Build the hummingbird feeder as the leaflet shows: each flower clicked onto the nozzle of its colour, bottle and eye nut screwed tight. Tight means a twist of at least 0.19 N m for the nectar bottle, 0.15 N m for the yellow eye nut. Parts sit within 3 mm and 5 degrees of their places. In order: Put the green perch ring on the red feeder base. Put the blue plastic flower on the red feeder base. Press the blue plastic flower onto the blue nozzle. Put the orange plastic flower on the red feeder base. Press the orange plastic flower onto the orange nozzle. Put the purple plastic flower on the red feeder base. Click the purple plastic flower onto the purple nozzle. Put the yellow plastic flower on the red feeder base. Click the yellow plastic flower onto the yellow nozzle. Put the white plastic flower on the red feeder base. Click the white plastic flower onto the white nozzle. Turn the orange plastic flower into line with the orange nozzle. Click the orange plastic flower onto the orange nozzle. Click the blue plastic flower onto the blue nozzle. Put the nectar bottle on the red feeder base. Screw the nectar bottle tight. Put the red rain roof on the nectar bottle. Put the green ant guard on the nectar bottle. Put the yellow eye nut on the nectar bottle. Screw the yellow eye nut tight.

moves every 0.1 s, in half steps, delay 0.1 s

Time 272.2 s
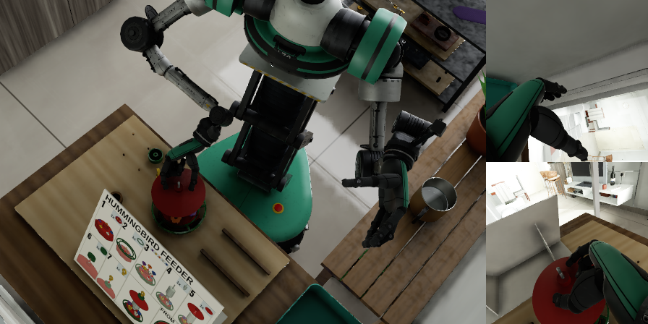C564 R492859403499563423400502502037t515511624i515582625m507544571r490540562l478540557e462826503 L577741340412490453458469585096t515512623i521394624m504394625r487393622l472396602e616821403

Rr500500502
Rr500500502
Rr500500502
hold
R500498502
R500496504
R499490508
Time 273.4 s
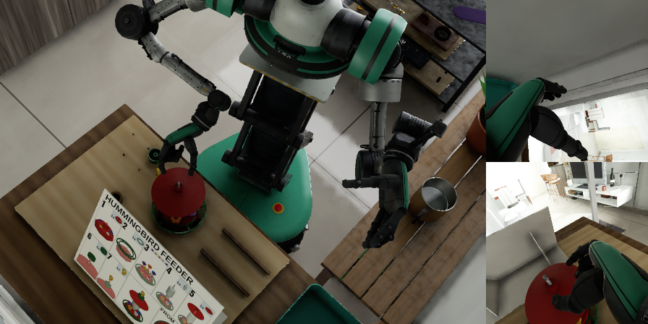C564 R489853414500559419400502501038t515510624i515583625m507544574r490540566l479539559e458823510 L577741340412490453458469585096t515512623i521394624m504394625r487393622l472396602e616821403

R471550594496506500500
R473562586502510500500
R476568582506514501500
R474570580508516501500e518510560
R474570578510514499500e531520575
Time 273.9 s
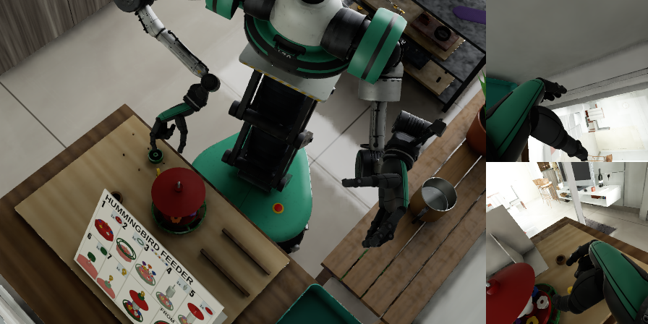C564 R481870440493559419401502510038t515510624i515583625m507544574r490540566l479539559e456817534 L577741340412490453458469585096t515512623i521394624m504394625r487393622l472396602e616821403

R469576573512506499500e532510580
R466578561512496501500e525496569
R468568539512486501500e510484543
R474554518510482499500e498480520
R483530504506488499500
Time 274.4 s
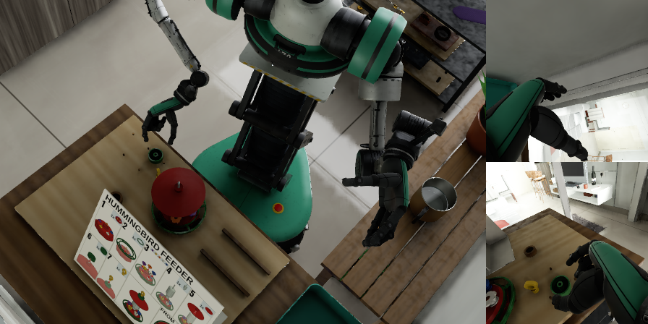C564 R474887453495566425400501507038t515510624i515583625m507544574r490540566l479539559e461817548 L577741341412490453458469585096t515512623i521394624m504394625r487393622l472396602e616820403

hold
hold
hold
R499520488502500500500
R501540474
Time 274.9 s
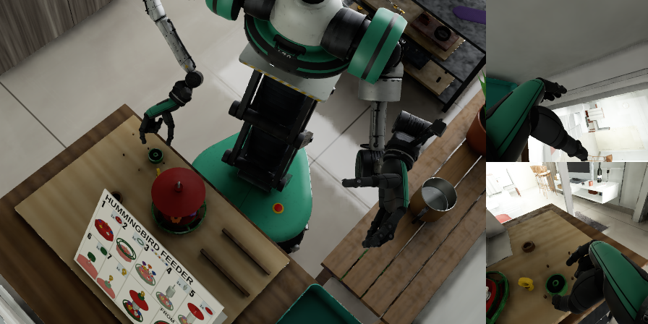C564 R472890453498567426400501503038t515510624i515583625m507544574r490540566l479539559e460815549 L577741340412490453458469585096t515512623i521394624m504394625r487393622l472396602e616821403

R501542470
R501532474500500502500
R499518486
R500508496
hold
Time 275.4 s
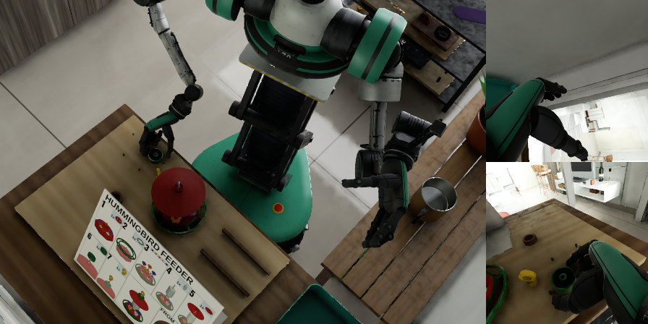C564 R472898447498568426400500503038t515510624i515583625m507544574r490540566l479539559e465824545 L577741340412490453458469585096t515512623i521394624m504394625r487393622l472396602e616820403

hold
Rt500503500i500497500
Rt500505500i500495500
Rt500505500i500495500
Rt500504500i500495500
Rt500504500i500495500
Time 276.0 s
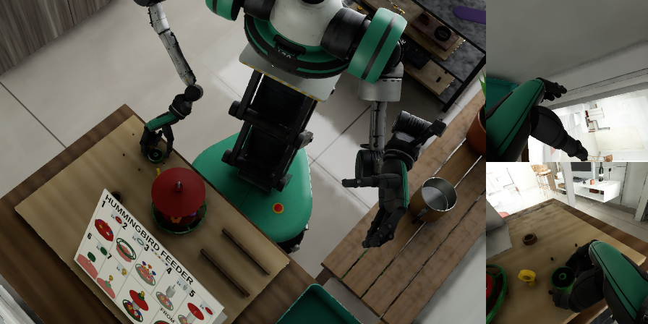C564 R472898447498568426400500503031t515515624i515578625m507544574r490540566l479539559e465825545 L577741340412490453458469585096t515512623i521394624m504394625r487393622l472396602e616820403

hold
Rt500504500i500496500
Ri501496500
Rt501512498i502488498m500500497r500501498l500501498
Rt502520496i503481496r500500497l501500497
R500494500t501521495i502480495m500500497r500500497l501500497
R498472496502496500500t502522495i502478494m500500497r500500497l501500498
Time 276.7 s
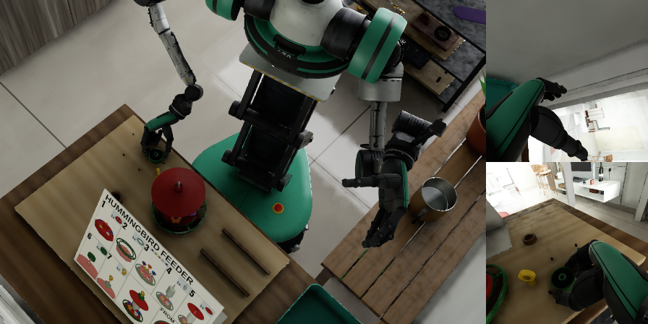C564 R472898447498568426400500503025t515519624i516573625m507544571r490540563l479539557e465824545 L577741340412490453458469585096t515512623i521394624m504394625r487393622l472396602e616821403

R495444491506494499500m500500497r500500497l500500498
R488422477514486499500i503478495m500500497l500500498
R483412466522478500500m500500497r500501497l500500498
R480408460526474503500
R482406458526472505500m500500497r500501497l500501498
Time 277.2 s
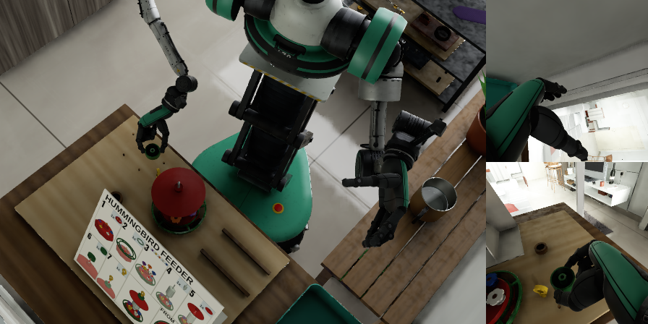C564 R470881442506576435400500491025t515519624i516573625m507544567r490541559l479539554e458814545 L577741340412490453458469585096t515512623i521394624m504394625r487393622l472396602e616820403

R482406458526472505500
R482406460526472505500
R484406458523472506500m500501498r500501499l500501499
R488406455520472506500e485480472
R501408452508472501500
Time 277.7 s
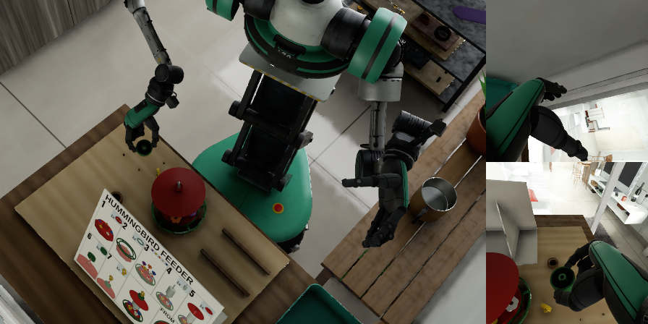C564 R466855431516589458407500464025t515519624i516573625m507545563r490542557l478541552e451802539 L577741340412490453458469585096t515512623i521394624m504394625r487393622l472396602e616821403

R511414447494472495500r499501499l500501499
R525430446483474490500
R535450447477476488500
R547476448477476486500
R557500447477474486500
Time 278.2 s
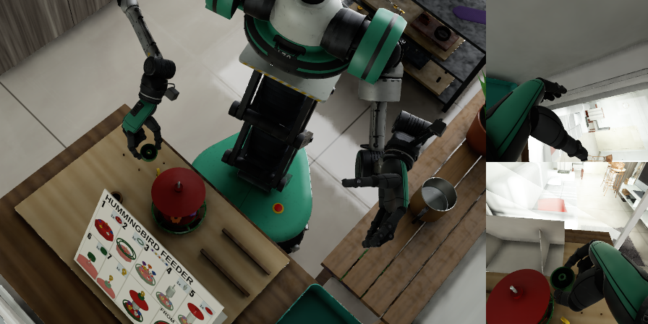C564 R472839418530583453416500445025t515519624i516573625m507545563r490543556l478542551e450801536 L577741340412490453458469585096t515512623i521394624m504394625r487393622l472396602e616821403

R564516446479472484500
R565524448481472484500
R557522455483476484500
R546518464487482489500e509526475
R526512480493490493500e504512484
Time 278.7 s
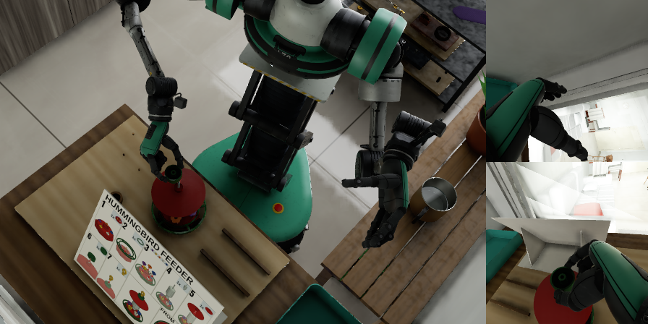C564 R489842404553569451432500426025t515519624i516573625m507545563r490543556l478542551e453813527 L577741340412490453458469585096t515512623i521394624m504394625r487393622l472396602e616820403

hold
R502502502
hold
R500502500
R500512500502500500500
